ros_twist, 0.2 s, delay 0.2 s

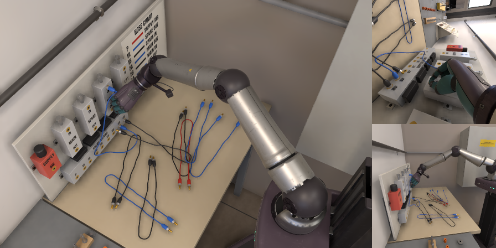R 730 -268 196, 72 -5 -70, 7 100 1, 0, tips 19 44 122, 19 54 124, 7 45 62, -10 44 56, -22 42 51. Base. Camera 244 508 1280, 16 -57 -80, -96 -27 0

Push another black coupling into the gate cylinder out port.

twist: {linear: {x: 0.000, y: 0.000, z: 0.000}, angular: {x: 0.00, y: 0.00, z: 0.00}}
gripper: {position: 0.000}
thumb: {thumb_x: -0.002, thumb_y: 0.012, thumb_z: 0.004}
index: {index_x: 0.001, index_y: -0.011, index_z: 0.002}
middle: {middle_x: 0.000, middle_y: 0.000, middle_z: 0.000}
ring: {ring_x: 0.000, ring_y: 0.000, ring_z: 0.000}
little: {little_x: 0.000, little_y: 0.000, little_z: 0.000}
cmd_vel: {linear: {x: 0.000, y: 0.000}, angular: {z: 0.00}}
